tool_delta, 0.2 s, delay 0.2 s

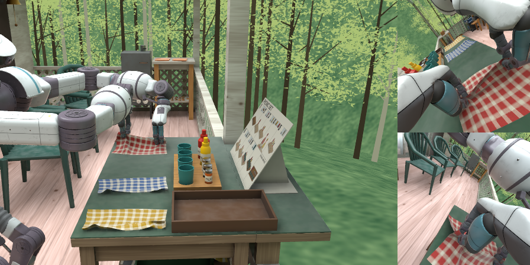R -351 558 1683, 0 100 1, -3 -1 100, 0, tips 22 41 152, 30 58 153, 6 55 152. L -186 595 1688, 0 100 -1, -3 1 100, 0, tips 23 -52 151, 30 -70 154, 6 -66 152. Base. Camera 633, 0 31 95, 100 -1 0

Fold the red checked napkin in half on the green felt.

R500500473500500500500t503524492i499484492m501496498 L499501464499501500501t502479491i499517493m501503499 B500500500
